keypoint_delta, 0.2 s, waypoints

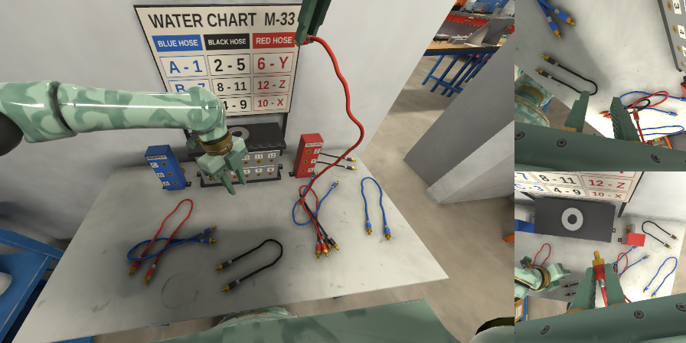R 94 70 416, -13 97 22, 89 1 45, 14. L -56 373 283, 24 96 -14, 63 -4 77, 32. Base. Camera 580, 0 75 67, 100 0 0

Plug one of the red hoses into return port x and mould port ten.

R500600477531500519509500493 L521608512566461503590467489 B500500500
